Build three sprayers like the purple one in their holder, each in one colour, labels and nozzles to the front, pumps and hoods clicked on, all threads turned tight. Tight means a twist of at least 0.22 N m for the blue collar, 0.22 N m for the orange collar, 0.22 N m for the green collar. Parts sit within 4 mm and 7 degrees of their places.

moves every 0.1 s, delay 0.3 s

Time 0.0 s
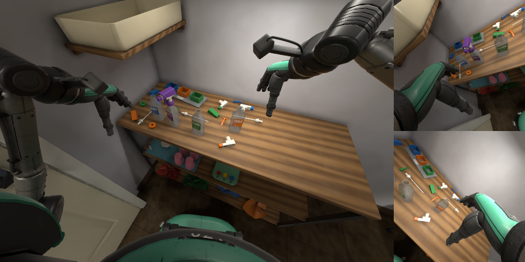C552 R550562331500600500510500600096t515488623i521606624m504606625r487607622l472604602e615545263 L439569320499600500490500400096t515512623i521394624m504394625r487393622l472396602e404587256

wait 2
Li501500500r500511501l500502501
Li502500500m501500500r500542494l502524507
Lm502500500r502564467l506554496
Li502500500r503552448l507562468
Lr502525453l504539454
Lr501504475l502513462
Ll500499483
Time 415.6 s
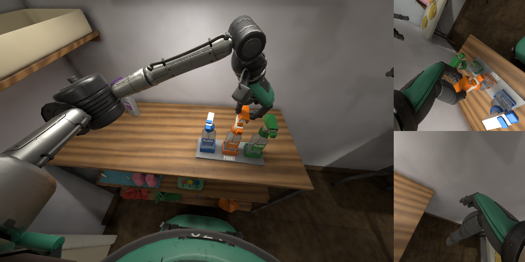C552 R635547328500600500527500596096t515488623i521606624m504606625r487607622l472604602e628529225 L537571327484593533404477517021t515473624i524437625m506436625r490457556l478458550e443544306

L493500501498500490500
L492501502496500482500
L493503502496499482500t502484496i498508498
L496505501497500488500
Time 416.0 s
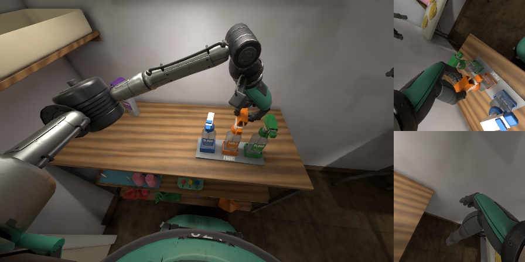C552 R635547328500600500527500596096t515488623i521606624m504606625r487607622l472604602e628529225 L536573327486593533404480518021t515473624i524437625m506436625r490457556l478458550e439547305

L500505499499500494500t502485496i499507498m500506498
L502506499
L502506498500500500500
L500505499
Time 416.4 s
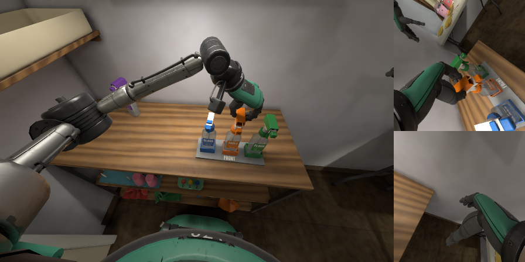C552 R635547328500600500527500596096t515488623i521606624m504606625r487607622l472604602e629529225 L535574327505596529402500518021t515473624i523436625m506436625r490457556l478458550e432553302

hold
hold
hold
hold
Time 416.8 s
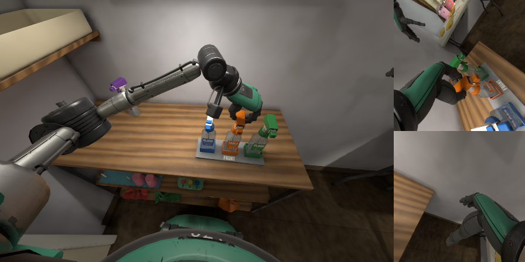C552 R635547328500600500527500596096t515488623i521606624m504606625r487607622l472604602e628529225 L535576327507596529402502518021t515473624i524436625m506436625r490457556l478458550e431555302

L500501500t502477493i498511496m499510496r499500501l500500501
L500502499t502479494i498510497
L500502499t501493498i499503499m500503499r500501500
Lt500501500i500499500m501499500r501500499l500500499
L500500500t500502500i501499500m501498500
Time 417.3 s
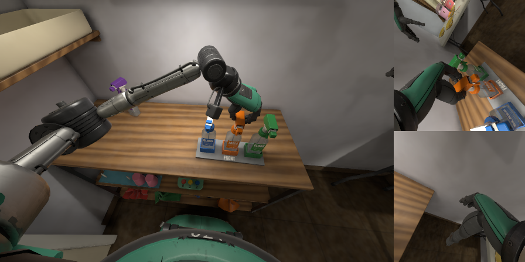C552 R635547328500600500527500596096t515488623i521606624m504606625r487607622l472604602e628529225 L535577327507596529402502518021t515472624i524437625m506436625r490457556l478458551e431555301

Lt500502500i501498500m500498500
Lt500502500i500498500m500498500
Lt500505500i500493500m500494500r500501502l501500501
Lt500506500i500492500m500492500r499502504l501501503
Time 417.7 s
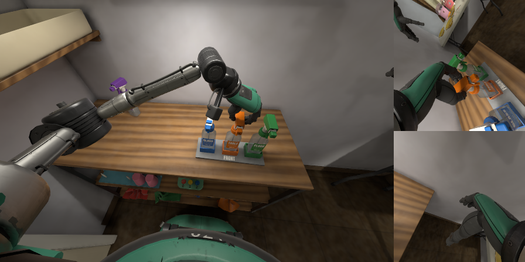C552 R635547328500600500527500596096t515488623i521606624m504606625r487607622l472604602e628529225 L535577327507596529402502518025t515475624i524435625m507434625r491457556l478458550e431555301

Li500493500l501502506
Lr499502506l500501504
Lr500500504l500501502
Lr500500504l501502503
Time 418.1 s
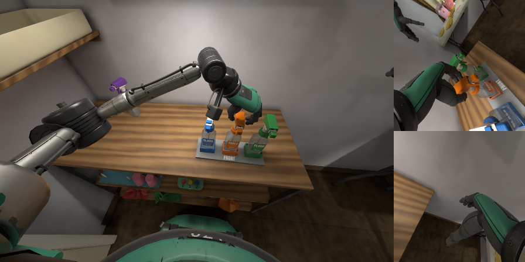C552 R635547328500600500527500596096t515488623i521606624m504606625r487607622l472604602e628529225 L535577327507596529402502518037t515479624i524428625m507428625r490458558l478459552e431555301

L500500500498500500500r500499503
L500499502491501502500r500500502
L500499503484502504500r500500502l500500501
L501499504481502505500l500499501
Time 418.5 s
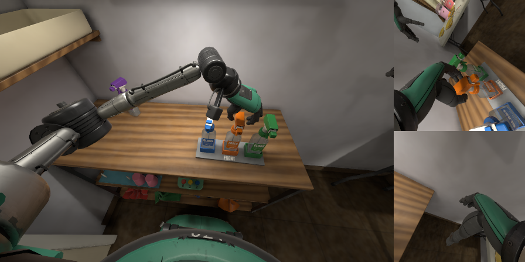C552 R635547328500600500527500596096t515488623i521606624m504606625r487607622l472604602e628529225 L535577327507596528402502518040t515481624i524426625m507426625r490459564l479462557e431555301

L501500504483501504500t500497500i500503500m500503500r500501501l500499502
L500499502489500502500t500495500i500505500m500505500
L499500500496500501500t500495500i500505500m500505500
Lt500495500i500506500m500505500
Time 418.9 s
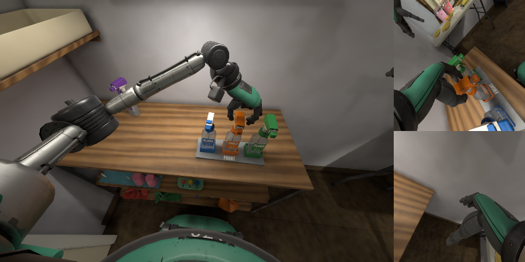C552 R635547328500600500527500596096t515488623i521606624m504606625r487607622l472604602e628529225 L535577327502600505402501520040t515481624i524426625m507426625r490459566l479461559e437554303

L500500500t500496500i500506500m500505500
Lt500496500i500506500m500505500
Lt500496500i500506500m500505500
Lt501500500i500501500m500506500
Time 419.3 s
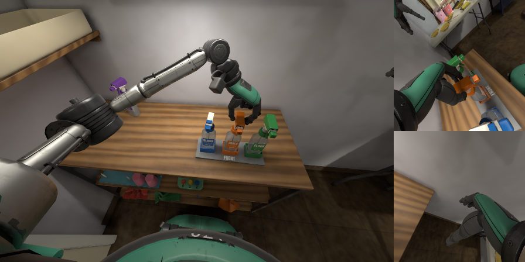C552 R635547328500600500527500596096t515488623i521606624m504606625r487607622l472604602e628529225 L535577327501600501402501520027t515475624i524433626m507433625r490460566l479461560e438554303

Lt501491498i499504499m500504499l500500499
Lt502475492i498511496m499510495r500499498l500500498
Lt504461483i497518493m499516491r500500497l501500497
Lt505459481i497521492m499518490r500500497
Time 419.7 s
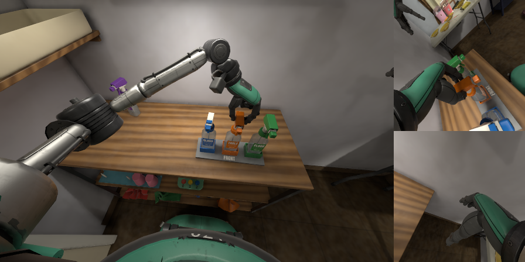C552 R635547328500600500527500596096t515488623i521606624m504606625r487607622l472604602e628529225 L535577327501600501402501520023t515475625i524436626m507437626r490460566l479461560e438554303

Li497522491m499520490r500500497l501499497
L500503500r500500497
L500507500t505460481r500500497l500500498
L499510500i494520492r500500497l500500498
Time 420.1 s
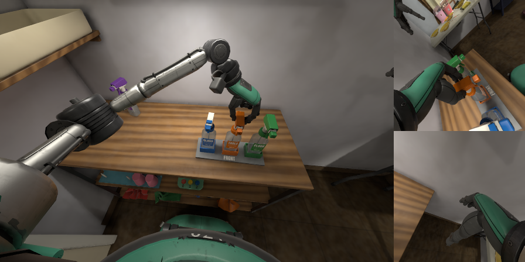C552 R635547328500600500527500596096t515488623i521606624m504606625r487607622l472604602e628529225 L535577327501600501402501520020t515472624i525437625m508437625r490460563l479461557e438554303

L499513500e498502500
L499516500r500499497l500499498
L499518501
L499518501
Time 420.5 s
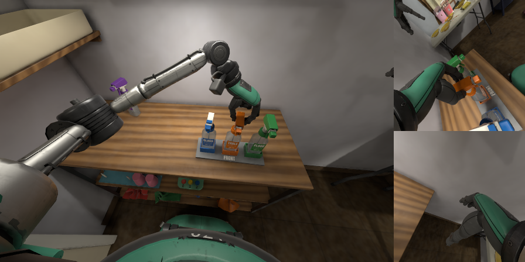C552 R635547328500600500527500596096t515488623i521606624m504606625r487607622l472604602e629529225 L535578328502600502402501520019t514472624i524438625m509437625r490460559l479460554e438554304

Lm496519491r500499499l500499498
hold
hold
Lr499499499
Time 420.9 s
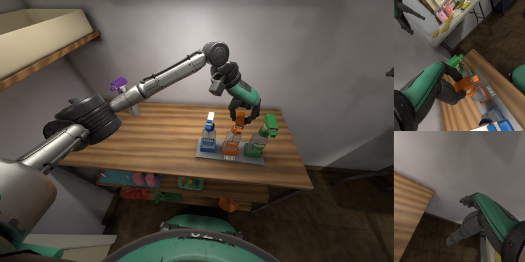C552 R635546328500600500527500596096t515488623i521606624m504606625r487607622l472604602e629529226 L536578328502600502402502520019t514472624i524438625m508437625r490459557l479459552e438554304

L499515502t506463484i497519493m499518492
L500508502t506467487i498517494m499516493r499499499
L500501502t505470489i498515495m500514494r500499499
L500497502t505473491i499514496m500513495
L499494501t504478493i499511496m500511496
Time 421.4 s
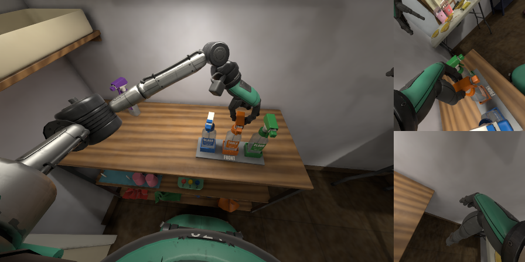C552 R635546328500600500527500596096t515488623i521606624m504606625r487607622l472604602e629529226 L535578327502600502402501520020t513472624i523438625m506437625r490458556l478459551e438554304

Lt503479494i499510497m499510497
hold
hold
hold
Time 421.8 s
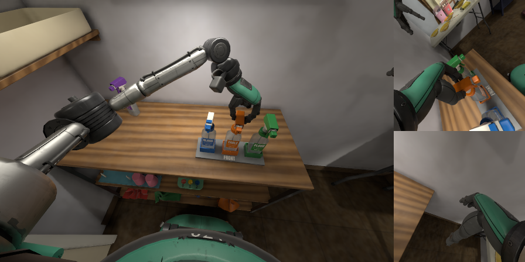C552 R635546327500600500527500596096t515488623i521606624m504606625r487607622l472604602e628529225 L535576327501600501402501520021t513473624i524438625m506436625r490457556l478459551e438553303

L500501500500498500500t504473490i498513495m500512494
L500502500500496500500t507457479i496522491m499521489r500500501l500500501
L500502500500495500500t510446466i495529486m498527484
L500502500500495500500t507456478i497522491m498521489
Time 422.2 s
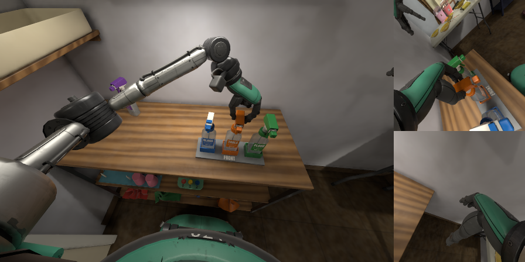C552 R635546328500600500527500596096t515488623i521606624m504606625r487607622l472604602e628529225 L535576327501600501402501520021t513473624i524437625m506437626r490457556l478459551e438553303

Lt502484496i500508498m500507498r500500499l500500499
Lt500502500i500499500m501499500l500500499
Lt500502500
Lt499502500i500498500m501498500
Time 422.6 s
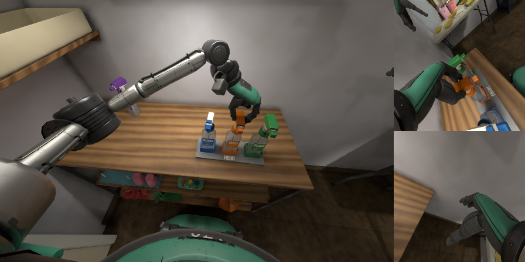C552 R635546328500600500527500596096t515488623i521606624m504606625r487607622l472604602e628529225 L535577327501600501401501513020t514472624i523437625m502437625r490457557l478459551e437553303

Lt500502500i500498500m501498500
Lt500505500i500493500m501494500r500500501l501500501
Lt501508500i500490500m500490500r500503503l501501503
Lt501506500r500502506l501503504
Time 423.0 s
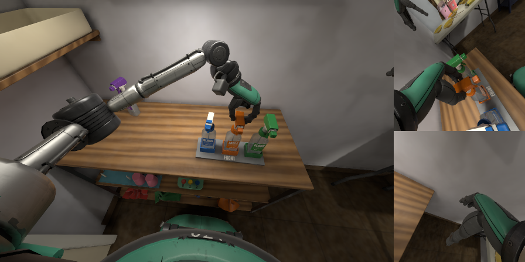C552 R635547328500600500527500596096t515488623i521606624m504606625r487607622l472604602e628529225 L535577327501600501401501513025t514475625i523435626m506435625r490457556l478459550e437553303

Lt501503500r500501504l501502506
Lr500500503l500501503
Lr500499504l500500502
Ll500500502
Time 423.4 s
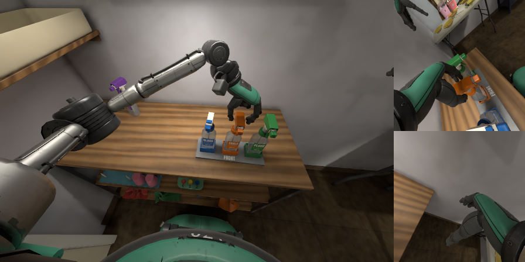C552 R635547328500600500527500596096t515488623i521606624m504606625r487607622l472604602e628529225 L535577327501600501401501513042t515482625i523425626m506425626r490460561l479461555e437553303

hold
Lr500500502
Ll501500502
Lr500501501
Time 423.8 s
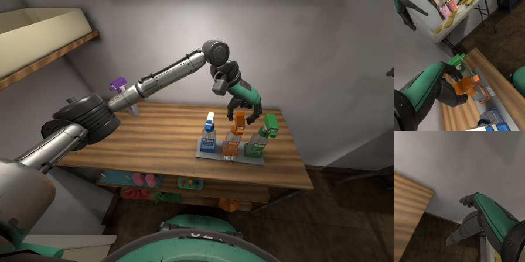C552 R635547328500600500527500596096t515488623i521606624m504606625r487607622l472604602e628529225 L535577327501600501401501513042t515482625i523425626m506424626r490459565l478461558e437553303

L500498499
L500489499
L500479500
L500475500
L500478500
L500486500
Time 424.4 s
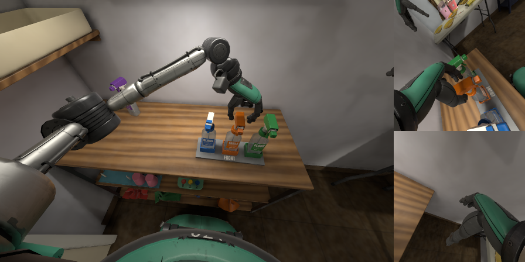C552 R635547328500600500527500596096t515488623i521606624m504606625r487607622l472604602e628529225 L535573327501600501401501513042t515482625i523425626m506424626r490460566l479461560e437552304

hold
hold
hold
Le502505499
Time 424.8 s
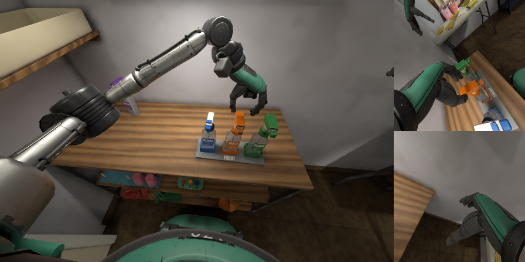C552 R635547328500600500527500596096t515488623i521606624m504606625r487607622l472604602e628529225 L535567327501600501401501513042t515482625i523425626m506424626r490460566l479461560e438549305

L500500499e509516496
L500500499e516526492
Le520529490
Le522528489
Le523525488
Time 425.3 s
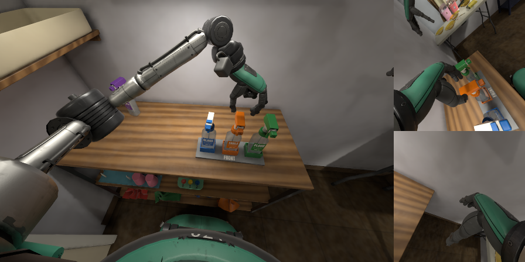C552 R635546328500600500527500596096t515488623i521606624m504606625r487607622l472604602e628529225 L535567327501600501401501513042t515482625i523425626m506424626r490460566l479461560e442555303

Le517516491
hold
hold
hold
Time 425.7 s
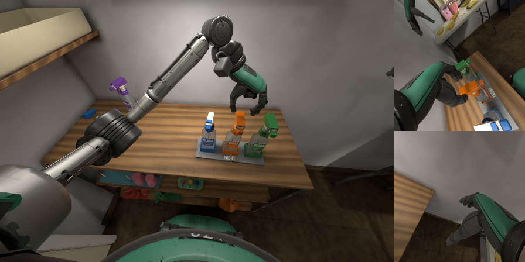C552 R635547328500600500527500596096t515488623i521606624m504606625r487607622l472604602e628529225 L535568327501600501401501513042t515482625i523425626m506424626r490460566l479461560e450564299

B500501500
B500509500
B500522501
B499537502
B499549502
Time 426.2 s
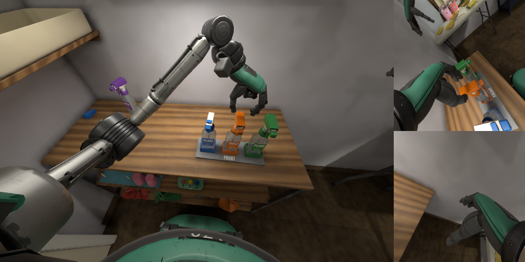C552 R635547328500600500527500596096t515488623i521606624m504606625r487607622l472604602e627529225 L535568327501600501401500513042t515482625i523425626m506424626r490460566l479461560e449565299

B499558502
B499560502
B499557503
B500549502
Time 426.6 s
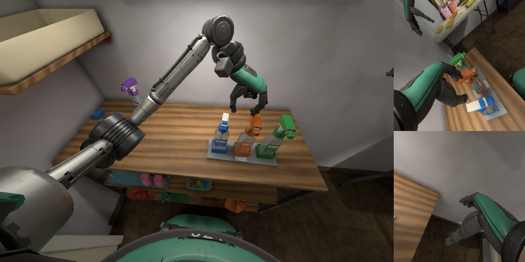C552 R635547328500600500526500596096t515488623i521606624m504606625r487607622l472604602e628529225 L535568327501600501401501513042t515482625i523425626m506424626r490460566l479461560e450564299

B500538502
B500524501
L504500499
hold
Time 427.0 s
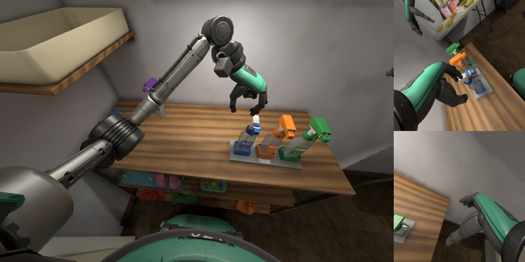C552 R635546328501600500527500596096t515488623i521606624m504606625r487607622l472604602e630529225 L535567327501600501401501513042t515482625i523425626m506424626r490460566l479461560e451565298

hold
hold
hold
hold
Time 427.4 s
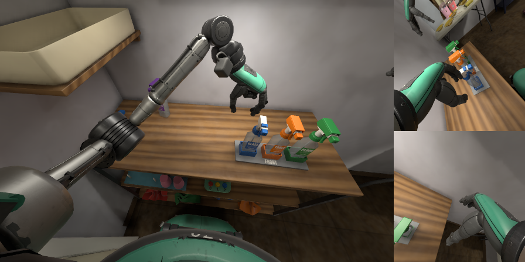C552 R635547328500600500527500596096t515488623i521606624m504606625r487607622l472604602e628529225 L535568327501600501401501513042t515482625i523425626m506424626r490460566l479461560e449565299

hold
hold
hold
hold
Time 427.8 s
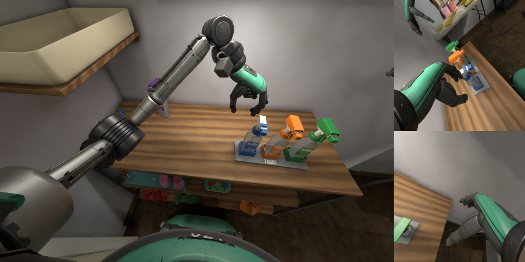C552 R635546328500600500527500596096t515488623i521606624m504606625r487607622l472604602e629529225 L535567327501600501401501513042t515482625i523425626m506424626r490460566l479461560e451565298

L498494501499489499500e489496503
L495489501498477497500e476491506
L490484502497466495500e469494503
L485484503495460492500e474507495
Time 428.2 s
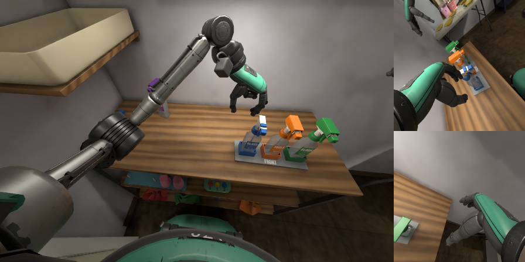C552 R635547328500600500527500596096t515488623i521606624m504606625r487607622l472604602e628529225 L535567327501600501400501508042t515482625i523425626m506424626r490460566l479461560e449564299

L478486506495457488500e475518488
L471491508496457485500
L463497510497457484500
L458503510499458483500
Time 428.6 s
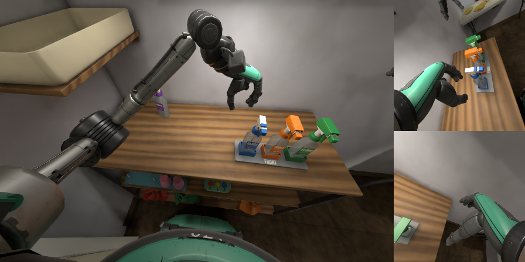C552 R635547328500600500526500596096t515488623i521606624m504606625r487607622l472604602e628529225 L530561329513599499411511456042t515482625i523425626m506424626r490460566l479461560e437566298

L456508511501462483500
L457511511503466485500
L462512510503471488500
L466512509504475491500
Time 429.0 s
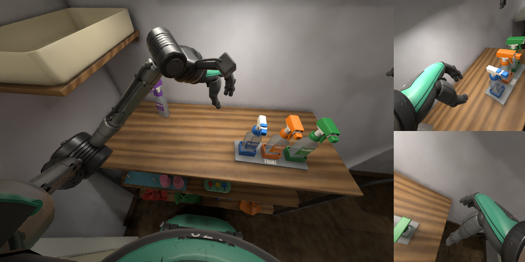C552 R635547328500600500526500596096t515488623i521606624m504606625r487607622l472604602e629529225 L514561333535593512455527415042t515482625i523425626m506424626r490460566l479461560e423576286

L458517513505472491500
L446522517507467490500
L439526519507465491500
L438527520506466494500
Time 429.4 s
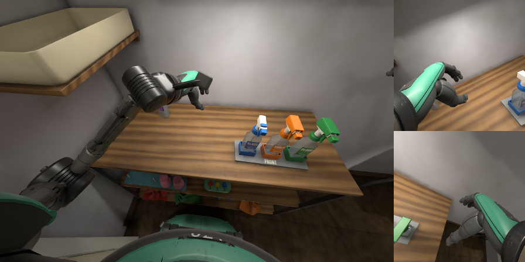C552 R635547328500600500527500596096t515488623i521606624m504606625r487607622l472604602e628529225 L498566339540585533496537407042t515482625i523425626m506424626r490460566l479461560e413584272

L439527522504468497500e491507471
L439527524503470498500e494504480
L439526525500472500500e498502489
L438527526497474501500e501503496
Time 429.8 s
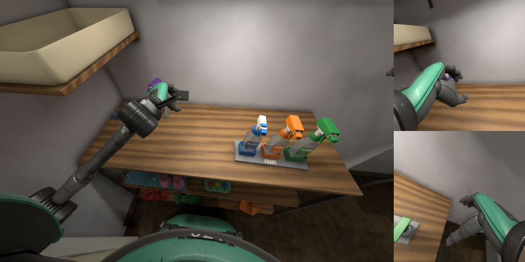C552 R635546328500600500526500596096t515488623i521606624m504606625r487607622l472604602e629529225 L476574346531578555538543418042t515482625i523425626m506424626r490460566l479461560e408588259

L438525527495476501500e503501503
L438525527492477500500e504500509
L439523529490479500500e505497516
L439523529487480499500e506495521
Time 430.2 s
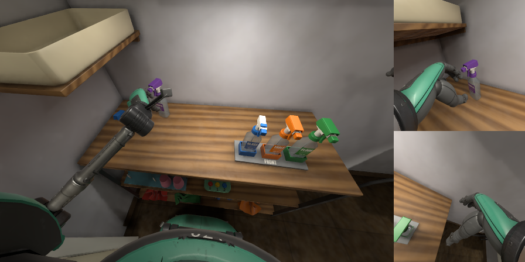C552 R635547328500600500527500596096t515488623i521606624m504606625r487607622l472604602e628529225 L447585357507578562568541440042t515482625i523425626m506424626r490460566l479461560e406589253

L438524530485482498500e507493526
L438524530484483497500e508490530
L439526531483484496500e509486535
L440527531482485494500
